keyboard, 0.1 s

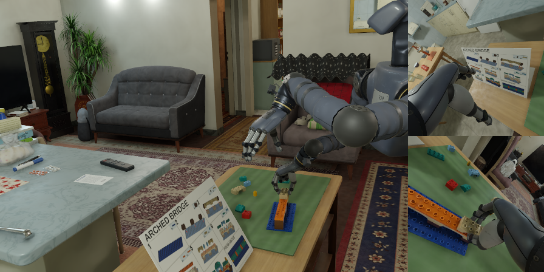R 290 708 1490, -6 100 1, -95 -6 31, 25, tips 15 26 125, 24 66 125, 6 67 125, -10 43 56, -22 42 51. L 153 397 1117, 0 100 0, 93 0 38, 96, tips 15 12 123, 21 -106 124, 4 -106 125, -13 -107 122, -28 -104 102. Base. Camera 792, -2 29 96, 100 6 0

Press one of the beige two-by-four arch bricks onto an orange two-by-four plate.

R> f1 x15
